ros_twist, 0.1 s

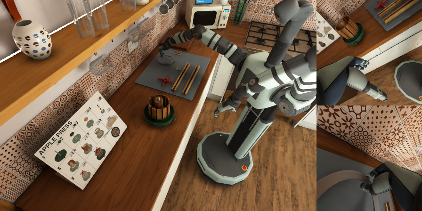R 382 -755 61, -1 -1 -100, 15 -99 0, 4, tips 13 26 104, 13 49 105, 6 36 56, -9 34 51. L 303 54 161, -40 5 -92, -80 47 37, 81, tips 13 10 103, 18 -89 104, 3 -89 105, -11 -90 102. Base. Camera 873 524 941, -22 -62 -75, -94 34 -1

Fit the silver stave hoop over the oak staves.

right_twist: {linear: {x: 0.103, y: 0.208, z: 0.071}, angular: {x: 0.06, y: -0.04, z: 0.56}}
right_gripper: {position: 0.000}
right_thumb: {thumb_x: 0.000, thumb_y: 0.000, thumb_z: 0.000}
right_index: {index_x: 0.000, index_y: 0.000, index_z: 0.000}
right_middle: {middle_x: 0.000, middle_y: 0.000, middle_z: 0.000}
right_ring: {ring_x: 0.000, ring_y: 0.000, ring_z: 0.000}
left_twist: {linear: {x: 0.000, y: 0.000, z: 0.000}, angular: {x: 0.00, y: 0.00, z: 0.00}}
left_gripper: {position: 0.081}
left_thumb: {thumb_x: 0.000, thumb_y: 0.000, thumb_z: 0.000}
left_index: {index_x: 0.000, index_y: 0.000, index_z: 0.000}
left_middle: {middle_x: 0.000, middle_y: 0.000, middle_z: 0.000}
left_ring: {ring_x: 0.000, ring_y: 0.000, ring_z: 0.000}
cmd_vel: {linear: {x: 0.000, y: 0.000}, angular: {z: 0.00}}
